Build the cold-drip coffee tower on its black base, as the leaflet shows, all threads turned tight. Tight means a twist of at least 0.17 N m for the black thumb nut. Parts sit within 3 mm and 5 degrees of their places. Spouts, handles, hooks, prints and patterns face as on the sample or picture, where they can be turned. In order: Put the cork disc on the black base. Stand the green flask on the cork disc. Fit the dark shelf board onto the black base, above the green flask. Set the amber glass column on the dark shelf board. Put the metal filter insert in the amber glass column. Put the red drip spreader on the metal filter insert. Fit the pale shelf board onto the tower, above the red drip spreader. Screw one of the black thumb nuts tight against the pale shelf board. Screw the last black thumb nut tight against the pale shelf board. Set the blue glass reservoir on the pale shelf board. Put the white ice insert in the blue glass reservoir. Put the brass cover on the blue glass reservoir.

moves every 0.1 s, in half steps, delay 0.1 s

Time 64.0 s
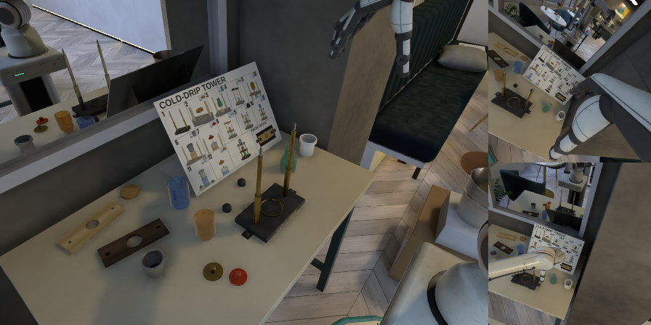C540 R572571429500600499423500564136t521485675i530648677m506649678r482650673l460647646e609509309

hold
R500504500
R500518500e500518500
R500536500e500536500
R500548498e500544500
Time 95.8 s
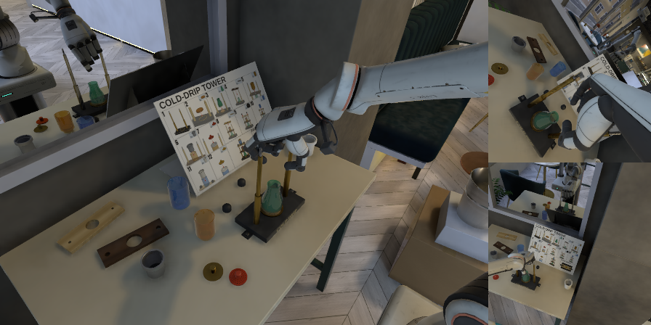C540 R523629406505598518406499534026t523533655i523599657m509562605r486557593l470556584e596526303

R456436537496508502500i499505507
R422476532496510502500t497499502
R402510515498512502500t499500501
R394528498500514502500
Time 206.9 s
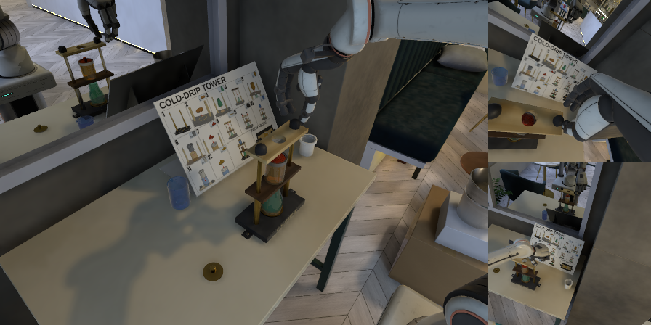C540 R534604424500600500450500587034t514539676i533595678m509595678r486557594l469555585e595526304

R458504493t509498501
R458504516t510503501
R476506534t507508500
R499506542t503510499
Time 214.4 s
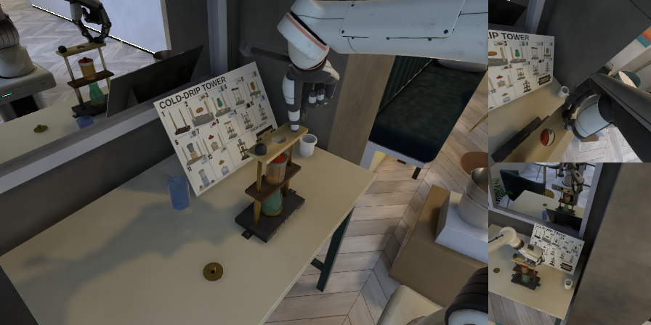C540 R533605418499600500539501592016t516549675i534584677m509588678r486558585l470558577e592527307

R502500500498558498500t511515496i498494498m500491496r499501496l500501497
R500500500498558498500t512518494i498492497m500491496r500501497
R500500500498556498500t512521493i497490496m499491496r500502498
R498500502498556500500t513522493i497489496m499491496l500501499
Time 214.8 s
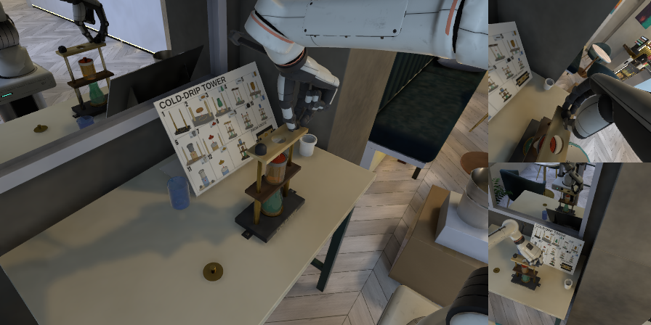C540 R534605418499600500574500567015t515549675i534586677m509585676r486559580l469559573e583528317

R500500504498558500500t514521493i497488496r499502499
R500500504498558498500t515521493m500492497
R502500502496558498500t515521493
R502502500498558500500
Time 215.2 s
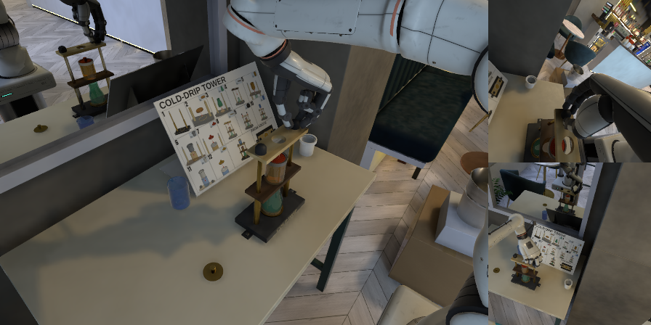C540 R533605418500600501595500530015t516549675i534586677m508585677r485561579l469560572e573533327

R502502502498542500500
R502502504498520500500t515521493i497486495m500493497
R502504502
hold
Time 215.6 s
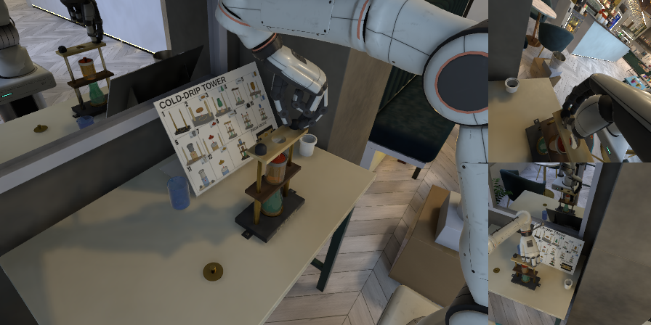C540 R533605418500600500600500500014t519550675i534587677m508584676r485561579l468560572e568537335

Rt511520493i497487495
Rt506509498i499494498m500496499
R502502502t500499500i500500501m499500500
R502502500498482500500i500501500m500501500
R502502500498456500500t501499500i500502500m500502500
R502500498500438500500t501499500i500502499m501502500
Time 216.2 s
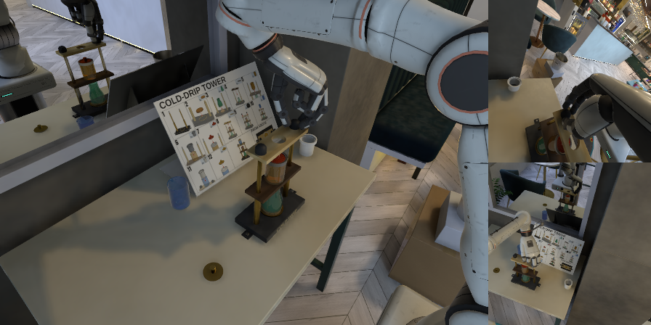C540 R533605418500600499600500509018t519547675i534588678m508586677r485561579l468560572e569537334

R502500498502434500500t500497500i500503500m500503500
R502498498502434502500t500497500m500504500
R502496498502434502500t500497499
R502496498502434502500t500498500m500502500r500499502l500499502
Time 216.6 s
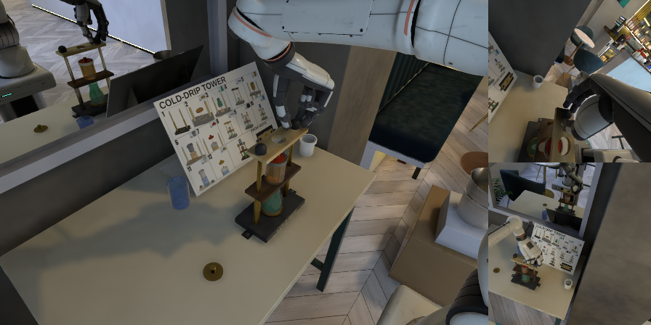C540 R533605418500600499583500555026t519544675i534591678m508590677r485561579l468560572e577531323

R502496496502434502500t501497501i500501500m500502500r501495505l501496504
R502498496502432502500i500502501m501502501r501497509l501495506
R502498498502432502500t502498501i500502500r501499505l500499505
R502496498502434502500r500500503l501500504
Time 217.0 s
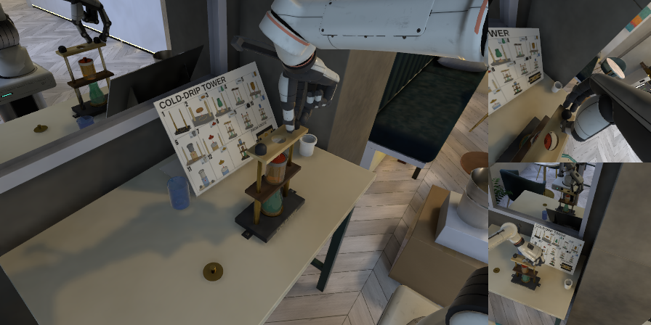C540 R533605418500600499547501588031t520541676i534593678m509593678r486557586l469555577e589527311

R502496498502434502500t501499501r499500503
R502498498502434502500l501500502
R502498498502438502500r500500503l500500502
R502498500502452502500t500506500i500495500m500494500r500500505l501500504
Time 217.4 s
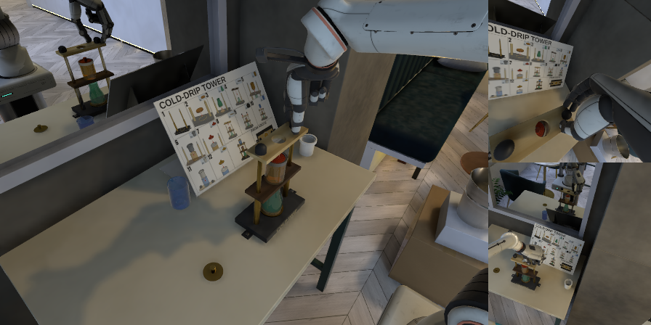C540 R534605418501600498498502600033t521539677i534594678m509593678r486557590l469556581e596526302

Ri500490500m500490500r500500504
R502500500502494502500t500506500i500490500m500495500
Rt500505500i500495500
R502500498500514500500t500501499i499500500m500498499
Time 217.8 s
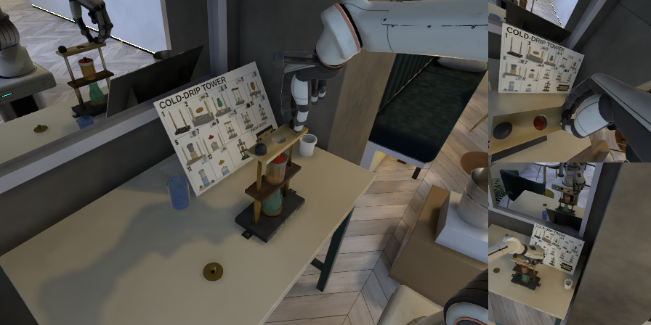C540 R534605418500600499482501598020t521545677i534585678m509587679r486557594l470556585e598527299

R502500498500538500500t501510496i498496498m499492497r500500498l500500498
R500500500500552500500t502519493i498490496m499488495r500500496l500500496
R500500500500556500500t503526491i498487495m499485493r500500496l501500496
R500498500500558498500i498488496m499485494r500500496l501501496
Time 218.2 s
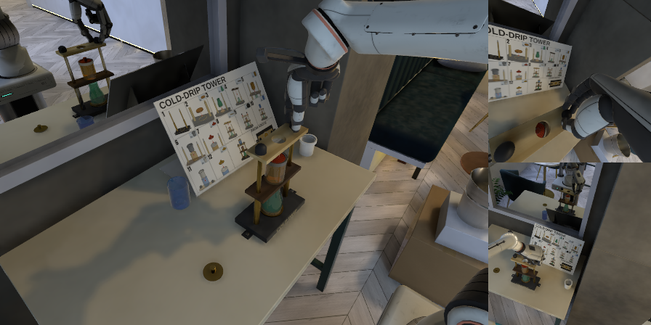C540 R533605418499600499512501599017t519547676i534584677m509587678r486557591l470556582e597526302

R502498500500556498500t506524492r500500496l501501496
R502498500498556498500r500501496
R504498498498558498500t510524492i497491497m500484493r500501496l500501497
R504498498498558500500
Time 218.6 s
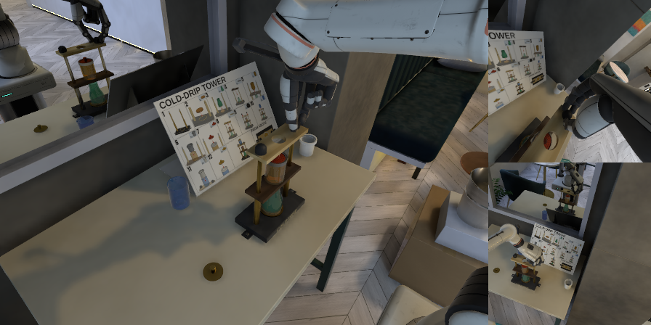C540 R533605418500600500552500585015t514548675i534582677m509587678r486557586l470557577e590527309

R502500498498558500500t513524492i497490496r500501496l500501497
R502500498498558498500
R500500498496558498500t516524492i497489496r499501497l500501497
R498498500496558500500i497487496m498488495r499502498l500501498
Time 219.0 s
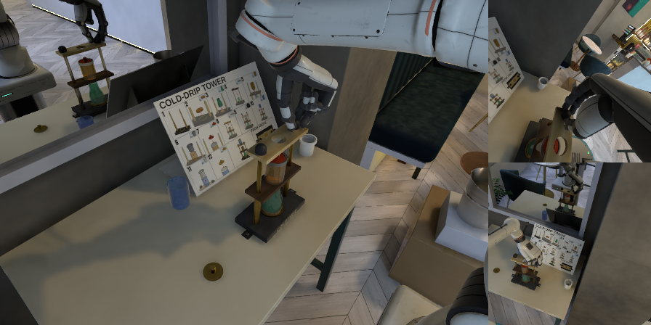C540 R534605418500600501584500555014t514549675i534584677m510584677r486558582l469558574e581529319

R498498502498556500500
R500500502498558500500t517524493i496485495r500502499
R502502500498558500500
R500502502498546500500
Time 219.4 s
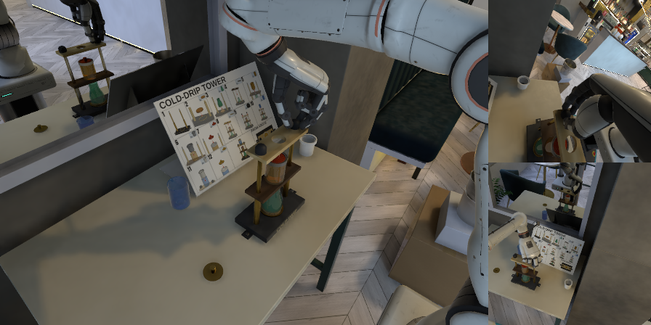C540 R533605418500600500599500515013t515550675i534586678m508583677r486560580l469559572e572534330

R500504504498522500500t517523493i497483494m500491496
Rt518521492i497485494
R502504502
Rt519520493m500492496
R502502504498498500500t510510498i498492498m500496499
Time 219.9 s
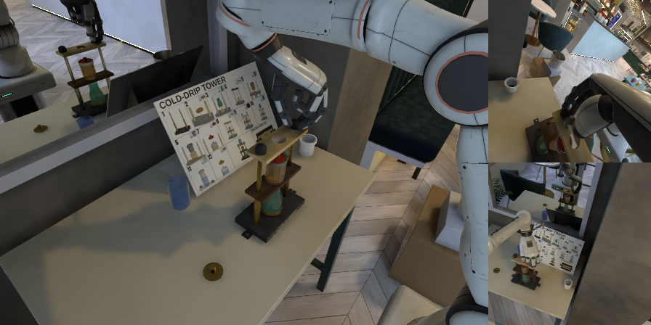C540 R533605418500600500600500500012t515551674i535586678m508582677r486561580l469559572e568537335

R502502504498496500500t500500501i500500501m500500501
Rt500499500i500501500m500501500
R502502502500498500500t501499500i500502500m500501500
Rt501498500m500502500
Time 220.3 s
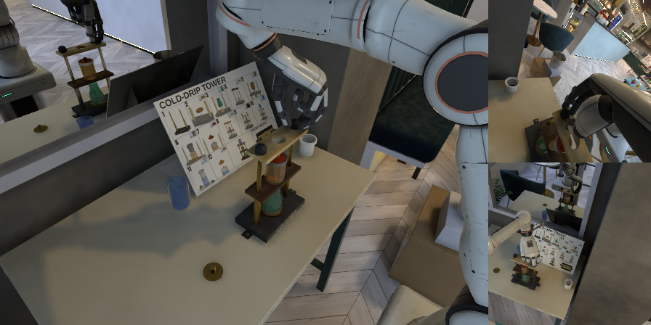C540 R533605418500600499600500501016t513548675i535588679m508584677r486561580l469559572e568537335

R502498502t501498500i500502500m500503500
R502484502t504492501i499507500m501510500r500500504l501498504
R502466500t506491501i499506500m501511500r500498505l500498504
R498446498500492500500t505495501i499503500m501506501r500499504
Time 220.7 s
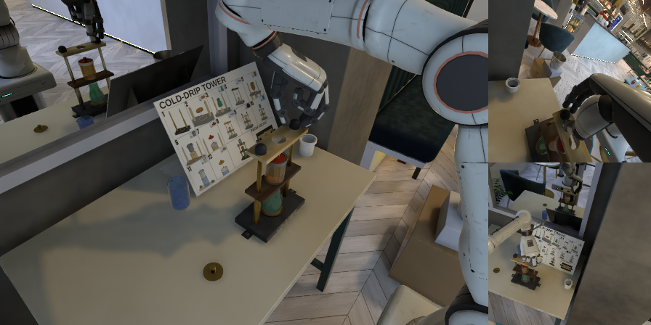C540 R533603418500600499600500502028t516542676i535593678m508591677r486560582l469558574e568537335

R490432497500482500500t503493501i499505500m500506501r500497506l501498507
R474432495500474500500t502489500i500510499m500509500r500497506
R456448493500468500500t501485500i500515500m500514500r500498505l501499505
R442468494500464500500t501488500i500512500m500511500r500500503l500500503
